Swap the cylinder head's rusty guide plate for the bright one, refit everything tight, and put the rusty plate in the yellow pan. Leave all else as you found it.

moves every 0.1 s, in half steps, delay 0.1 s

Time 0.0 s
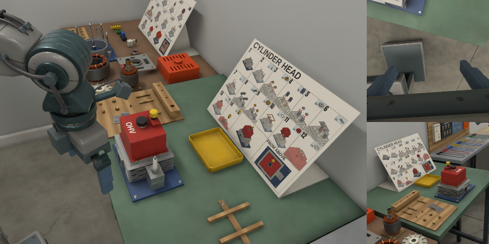C541 R461607336499600500569501428110e375531334

hold
B505500497
B517500490
B534499479
B548499470
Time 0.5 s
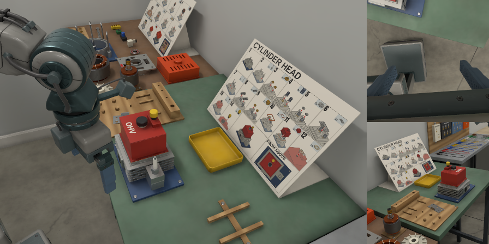C541 R465607337500600500567501426110e379531338

R503502500 B557498465
B558498465
B553498467
B541499476
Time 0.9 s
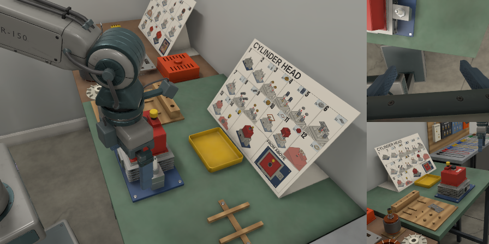C541 R484608340499600500559501420110e398531349

B526499486
R497498500
hold
hold
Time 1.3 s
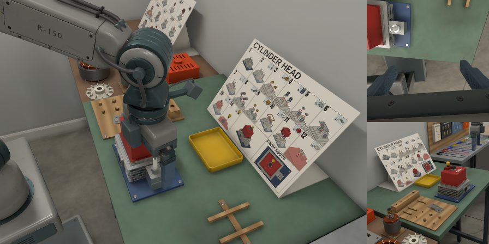C541 R489607341499600500557501418110e403531352

hold
hold
hold
R497500511500506500500
R495500524500514500460
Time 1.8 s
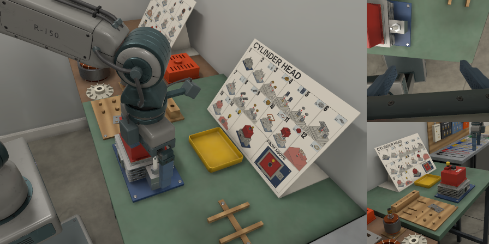C541 R489607341499600500557501418110e403531352

R491502544500524500460
R488502555500532500460
R486502565500538500462
R484500567500540500500
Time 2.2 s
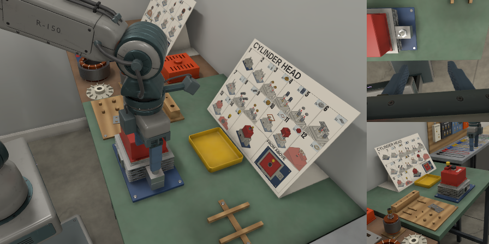C541 R487608350499600500541500409053e400531354

R485502569500540500500
R486502570501540499500
R485502569501540499500
R485502569500540500500
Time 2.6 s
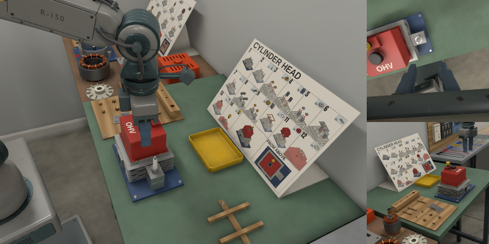C541 R484608364500600500514500401039e398530356

R486502570500540500500
R486504570500540500500
R485502569501540499500
R486502567503540500500
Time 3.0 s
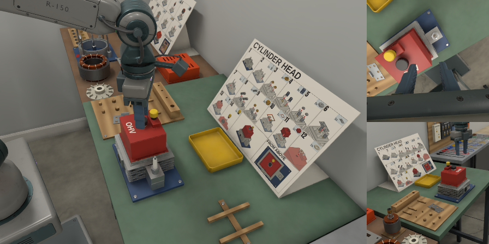C541 R481609378500600499486499401039e397530358

R487504562503538500500
R488510555500534500500
R492520535500520500500
R498526515500508500500
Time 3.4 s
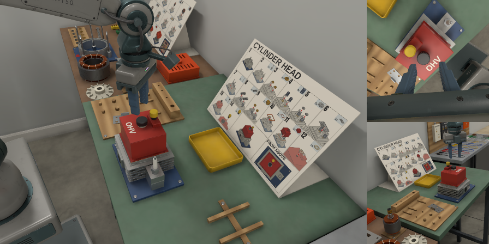C541 R478610390500600500462500408039e398530359

R500520503
hold
hold
hold
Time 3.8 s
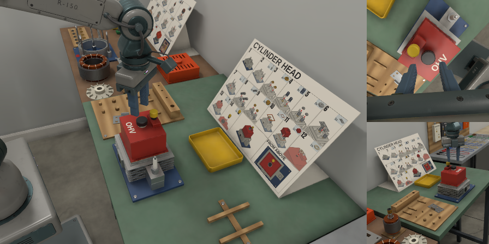C541 R478613391500600500461500408039e399531359

R500510497
R500522497
R499534499
R500536500
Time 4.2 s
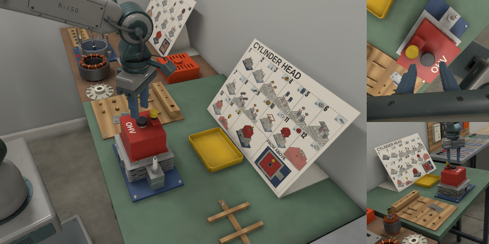C541 R478617391500600500461500408039e400531359

R500532500
R500522500
R500512500
hold
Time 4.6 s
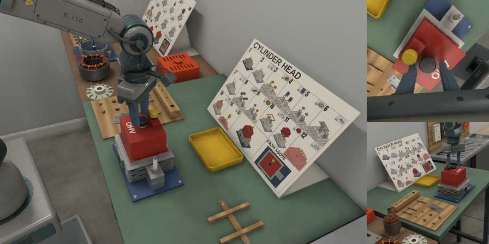C541 R478622391500600500461500408039e402531360

hold
R500498500500502500476
hold
R500500500500500500500
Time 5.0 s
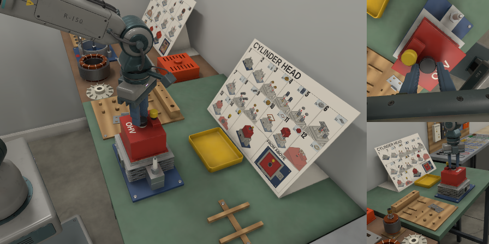C541 R478622391500600500460500408028e402531360

hold
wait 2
R500500497500464500500
R499500496500426500500
R499500496500406500500
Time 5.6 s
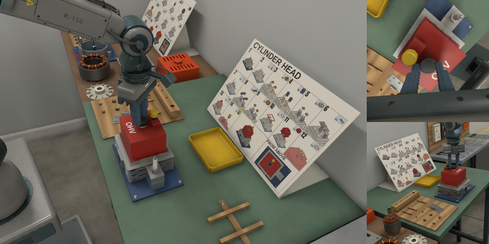C541 R478622391500600500475500403028e402531359

R500500494500404500500
R500500494500404500500
R502500496497404500500
R502500496497406500500
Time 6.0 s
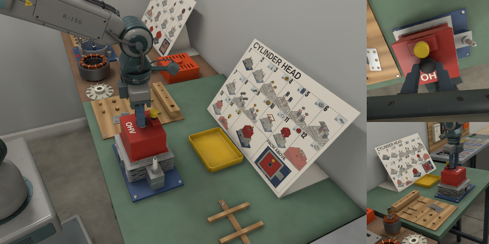C541 R478622390500600501540501408028e402531359

R502500496499406499500
R503500497499404499500
R503500497499410499500
R503500497497442500500
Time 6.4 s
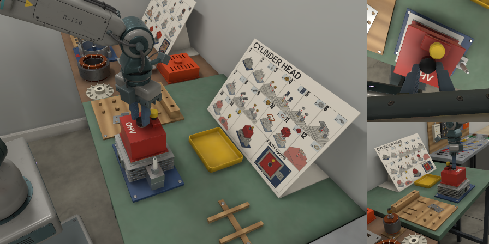C541 R478622390500600501588501453028e402531359

R501500499499484499510
R499500499499540499508
R496500501500588500500
R496500504500612500500
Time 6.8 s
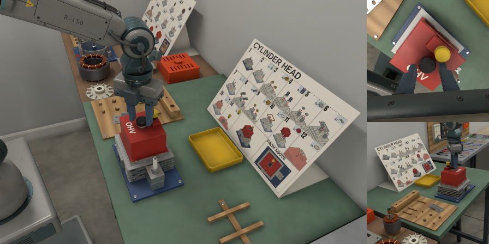C541 R478622389500600500587500451036e402531359

R498500504500616500500
R498500504500616500500
R498500504500618500500
R500500503501618499500
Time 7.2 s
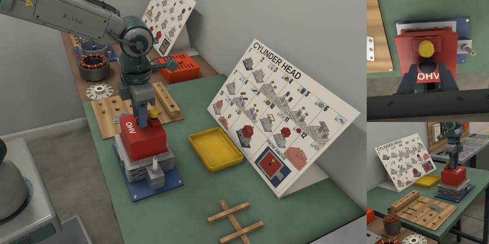C541 R478622390500600500524500403036e402531360

R501500504501608499500
R500500503501570501500
R500500503501522501479
R500500497500460500500
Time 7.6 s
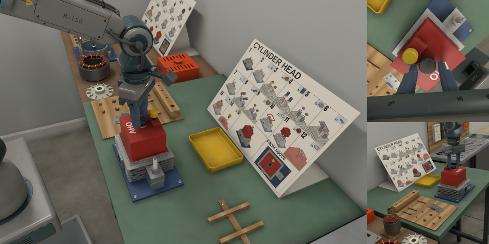C541 R478622391500600500464500407036e402531360

R499500496499414499500
R500500494500388500500
R500500494500384500500
R503500494499382499500
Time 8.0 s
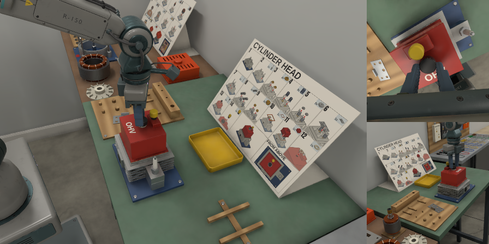C541 R478622391500600501522501402028e402531360

R503500494499382499500
R504500496497384500500
R504500496497392500500
R503500497499428499500
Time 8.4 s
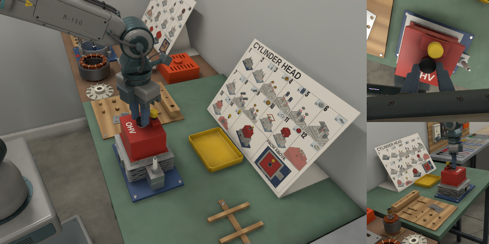C541 R478622390499600500586501449028e402531359

R501500499499476499510
R500500500499540499508
R497500500499588499500
R496500504501612499500
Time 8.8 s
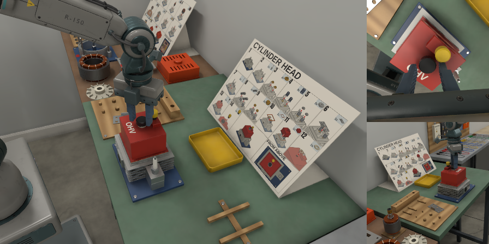C541 R478622390500600500587500451036e402531360

R496500504501616499500
R498500504500616500500
R498500504500616500500
R501500504503618500500
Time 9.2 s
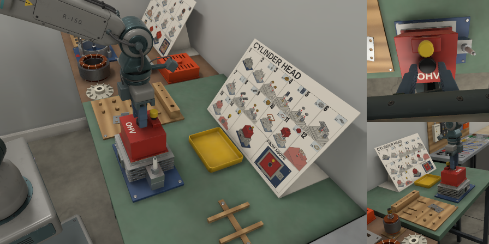C541 R478622390500600500525500403036e402531360

R500500503503610500500
R500500503500572500500
R500500500500522500479
R500500500500460500500
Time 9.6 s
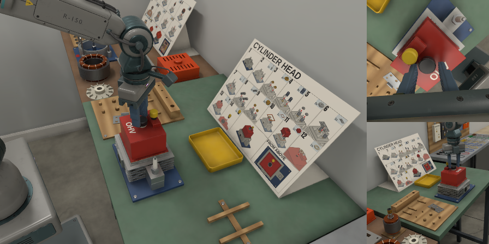C541 R478622391500600500463500407036e402531360

R499500496500412500500
R500500494500388500500
R500500494499384499500
R502500496499384499500
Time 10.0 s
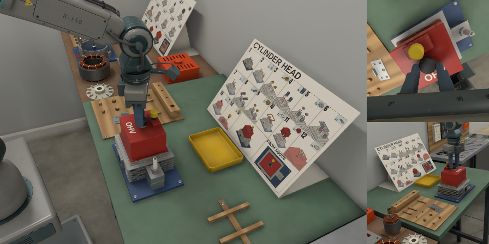C541 R478622390500600501522501402028e401531360

R503500494497382500500
R504500496497382500500e507500493
R503500497497390500500
R503500497499428499500
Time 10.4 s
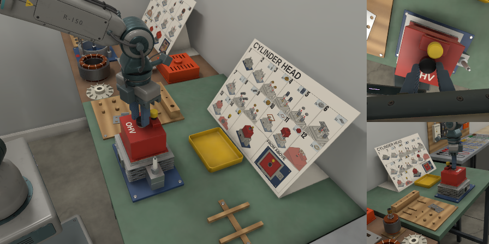C541 R478622390499600501586501449028e403531359

R501500499499478499510
R499500501499540499508
R496500501499588499500
R496500504500612500500
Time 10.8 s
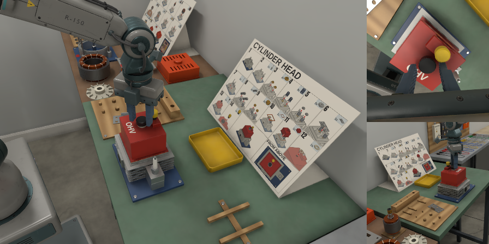C541 R478622390500600500587500451038e402531359

R497500503501616499500
R498500504501616499500
R498500504500616500500
R501500504501618501500
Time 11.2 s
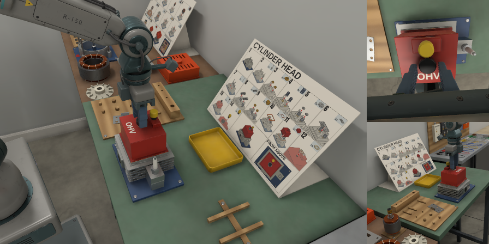C541 R478622390500600500524500403036e402531359

R501500504501610501500
R500500503500572500500
R500500500500522500479
R500500497500460500500
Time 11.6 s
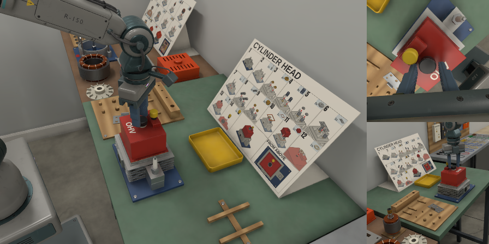C541 R478622391500600500463500407036e402531360

R499500496500412500500
R500500494500388500500
R500500494499384499500
R502500496499382499500
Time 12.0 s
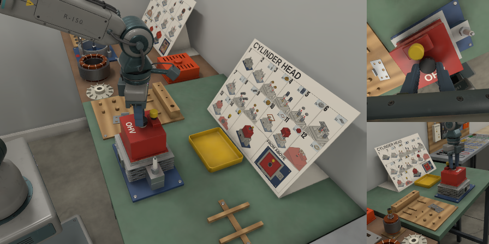C541 R478622390500600500521500402028e402531359

R502500496500382500500
R504500496499384499500
R503500497499390499500
R503500497499428499500
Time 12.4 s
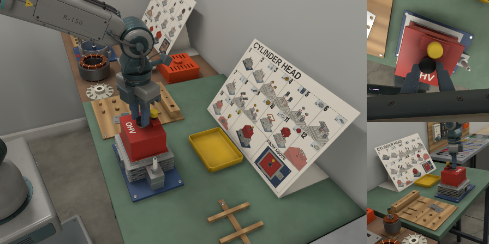C541 R478622390500600501586501448028e402531359

R501500499499478499510
R499500501499540499508
R497500503500586500500
R497500503500612500500
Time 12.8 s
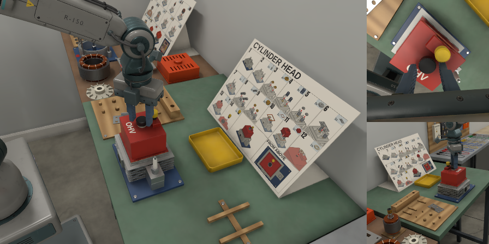C541 R478622390500600500587500451036e402531359

R497500503500616500500
R497500503500616500500
R498500504500616500500
R500500503500618500500
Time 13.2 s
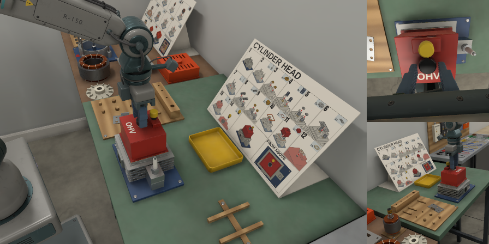C541 R478622390500600500525500403036e402531360

R501500504501610499500
R500498503501572499500
R500498500501530501500
R500500500
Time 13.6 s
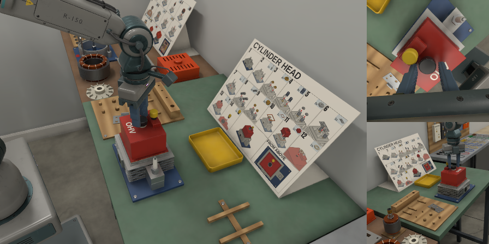C541 R478622391500600500463500407036e402531360

R500502500500500500500
hold
hold
R500498500500454500479
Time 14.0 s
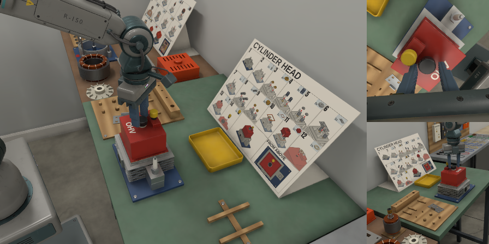C541 R478622391500600500463500407036e402531360

R500498497500408500500
R500498497500384500500
R502500496499384499500
R502500496499384499500
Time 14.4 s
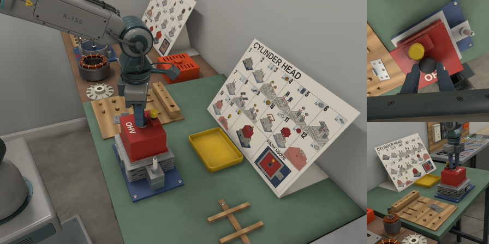C541 R478622391500600500522501402028e402531360

R503500497497384500500
R503500497497382500500
R504500499499390499500
R504500499499428499500
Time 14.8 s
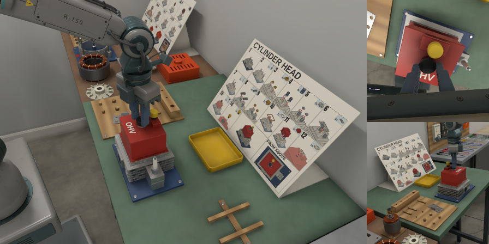C541 R478622390499600500586501449028e402531360

R503500500499478499510
R499500501500540500508
R496500501501588499500
R496500501501612499500
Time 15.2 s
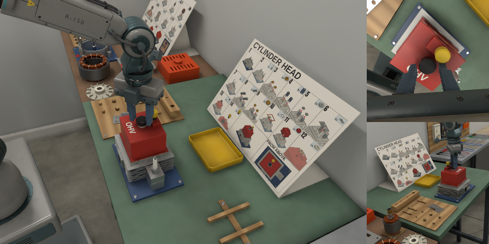C541 R478622390499600500587501451036e402531360

R497500503500616500500
R498500504500616500500
R498500504500616500500
R500500506500616500500
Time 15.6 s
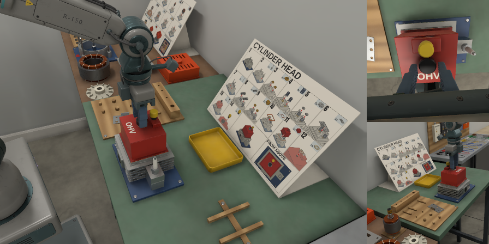C541 R478622391500600500524500403036e401531360

R501500504500610500500
R501500501500572500500
R500500500501522499479
R500500497500460500500
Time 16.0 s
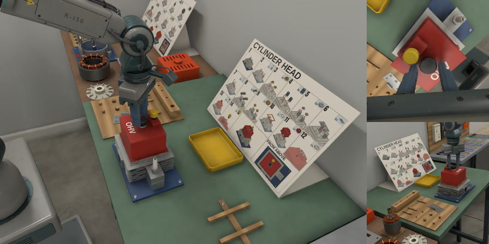C541 R478622391500600500464500407036e402531360

R500500497500414500500
R500500497500388500500e502500490
R502500496500382500500
R502500496500382500500
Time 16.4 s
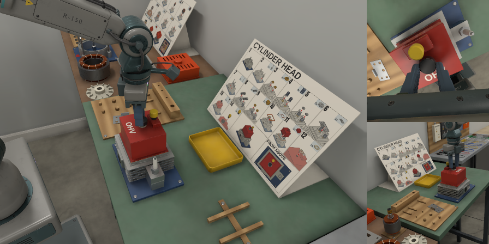C541 R478622390500600500521500402028e402531359

R503500497500382500500
R503500497500384500500
R503500497499390499500
R501500499499428499500
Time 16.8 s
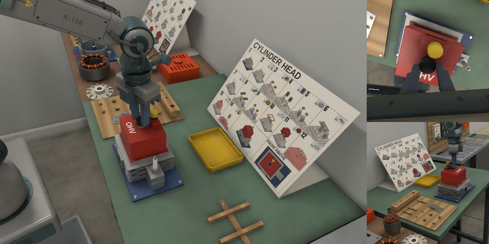C541 R478622390500600501586501449028e402531359

R500500500499478499510
R499500501499540499508
R499500501500588500500
R497500503500612500500
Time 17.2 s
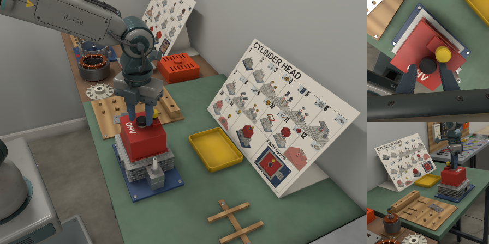C541 R478622390500600500587500451036e402531359

R497500503500616500500
R497500503500616500500
R498500504501616499500
R500500506501616499500
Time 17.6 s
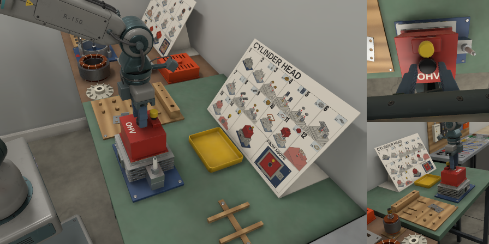C541 R478622390500600500524500403036e402531359

R501500504501610501500
R501500501501572501500
R500500500500522500479
R499498499500460500500
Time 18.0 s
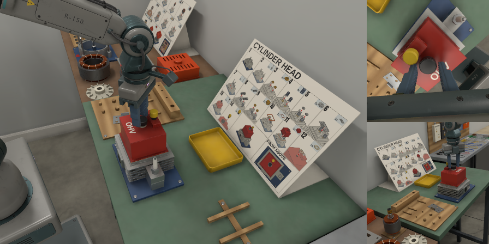C541 R478622391500600500464500407035e402531360

R499498499500412500500
R499498496500388500500
R500498497499384499500
R502498496499384499500
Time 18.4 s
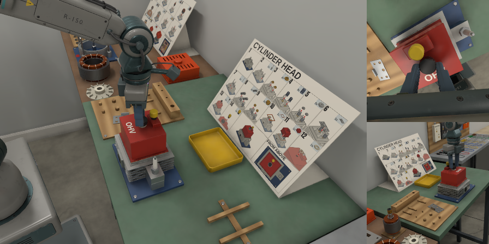C541 R478622390500600500522500402028e402531359

R502500496499382499500
R503500497499382499500
R503500497499390499500
R501500499499428499500
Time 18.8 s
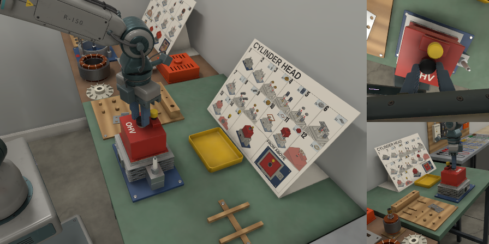C541 R478622390500600501586501449028e402531359

R500500500499478499510
R499500501499540499508
R497500500499588499500
R497500500500612500500
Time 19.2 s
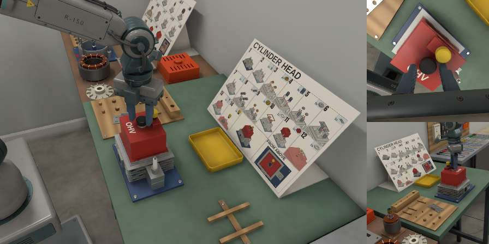C541 R478622390500600500587500451036e402531359

R497500503500616500500
R498500504500616500500
R498498504500616500500
R500498506501618499500
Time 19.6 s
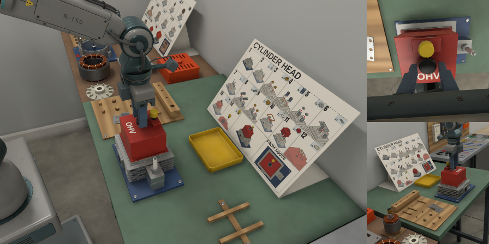C541 R478622390500600500525500403036e402531360

R501500504501610499500
R500500503501572501500
R500500500501522501479
R500500497500460500500
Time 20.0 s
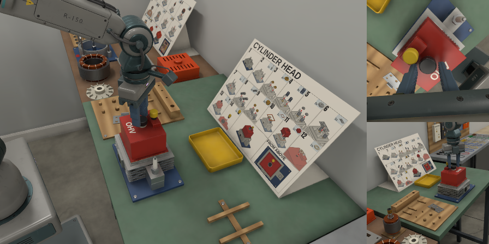C541 R478622391500600500463500407036e402531360

R500500497499412499500
R500500497500388500500
R502500496500384500500
R502500496499382499500
